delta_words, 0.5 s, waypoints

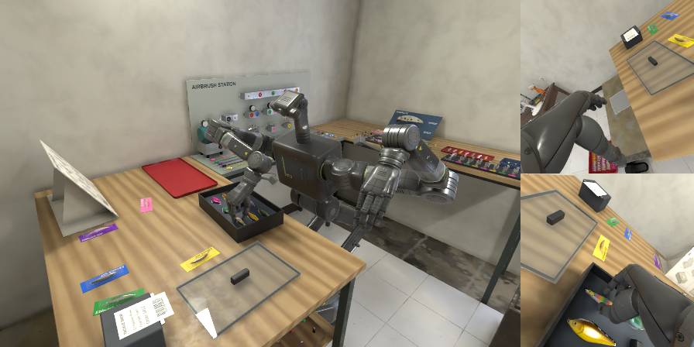R -76 574 875, 0 100 0, -81 0 -59, 8, tips 15 30 124, 15 63 126, 7 44 67, -10 41 60, -22 40 55. L 291 408 647, 0 100 0, 66 0 75, 96, tips 15 12 123, 21 -106 124, 4 -106 125, -13 -107 122, -28 -104 102. Base. Camera 625, 0 41 91, 100 0 0

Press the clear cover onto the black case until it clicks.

R right 5 away 4 open 2t500499500i500502500m500500504r500500504l501499503 L right 0 B500500500
